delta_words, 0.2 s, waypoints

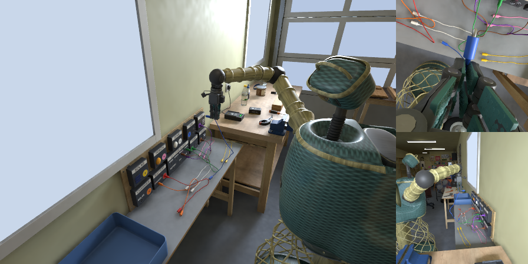R 87 533 1170, -4 100 2, 47 0 88, 5. Base. Camera 942, -1 48 88, 100 2 0

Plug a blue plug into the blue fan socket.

R left 50 down 10 away 30 close 5 B500500500
